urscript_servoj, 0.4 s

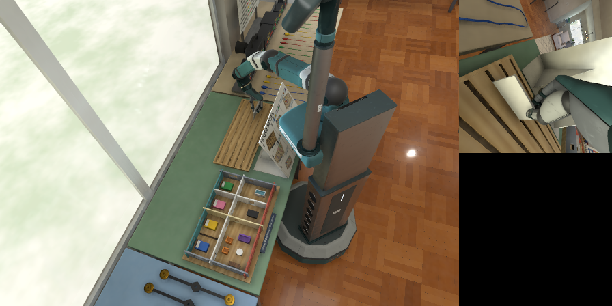R joints -15 89 48 85 141, 518 134 845, -28 31 -91, -70 -71 -3, 0, tips 15 39 124, 21 54 126, 5 55 125. Torso joints 828. Base. Camera -615 626 2203, 56 -14 -82, -41 -91 -12
servoj([-0.2645, 1.5562, 0.8408, 1.4823, 2.4646])
rq_move(254)
set_thumb([0.015, 0.039, 0.124])
set_index([0.021, 0.054, 0.126])
set_middle([0.005, 0.055, 0.125])
set_torso([0.828])
set_base([0.000, 0.000, 0.0000])

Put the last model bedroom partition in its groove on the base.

servoj([-0.2733, 1.4830, 0.9250, 1.4712, 2.4647])
rq_move(255)
set_thumb([0.019, 0.062, 0.114])
set_index([0.020, 0.041, 0.120])
set_middle([0.004, 0.047, 0.121])
set_base([0.000, 0.000, -0.0003])
